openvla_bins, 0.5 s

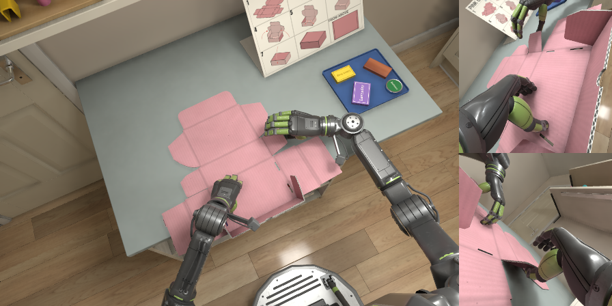R 144 -57 1048, -70 13 70, -72 -18 -68, 53, tips 15 16 124, 21 83 126, 4 84 125, -12 85 122, -28 86 110. L 15 143 1025, 10 37 92, -25 91 -34, 74, tips 15 -2 124, 21 -91 126, 4 -91 124, -12 -93 122, -28 -95 107. Base. Camera 1867, -9 -38 -92

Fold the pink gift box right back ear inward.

109 134 116 132 166 93 146 127 108 131 128 127 128 128 125 129 128 123 128 128 124 128 128 128 128 128 128 128 201 128 128 128 128 128 128 128 128 128 128 128 128 128 128 128 128 128 128
